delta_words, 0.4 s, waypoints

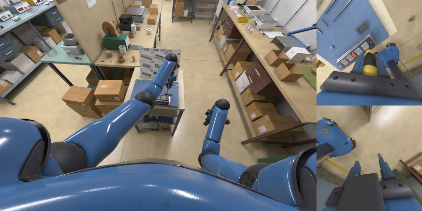R 376 747 333, 0 100 0, 64 0 77, 56. L 78 612 573, 0 100 0, 58 0 -81, 30. Base. Camera 845, 0 84 54, 100 0 0

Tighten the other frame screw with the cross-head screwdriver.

R right 0 L right 11 near 1 ccw 11 close 29 B500500500
